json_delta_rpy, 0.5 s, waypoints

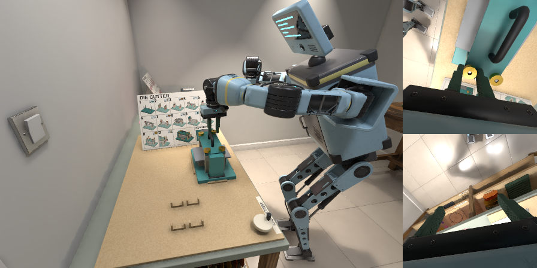R 383 -202 1041, 0 0 -100, 0 100 0, 110. L 587 186 984, 0 0 -100, 92 40 0, 27. Base. Camera 539 996 1359, 12 -89 -43, -99 -12 -3

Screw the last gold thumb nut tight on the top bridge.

{"right": {"position": {"x": -0.1, "y": 0.7, "z": -0.1}, "rotation": {"roll": -0.1, "pitch": -0.1, "yaw": 0.0}}, "left": {"position": {"x": 0.0, "y": 0.0, "z": -2.0}, "rotation": {"roll": -0.3, "pitch": 0.5, "yaw": -62.9}, "grip": 0.12}, "base": {"forward": -0.1, "left": 0.0, "turn_left": 0.0}}
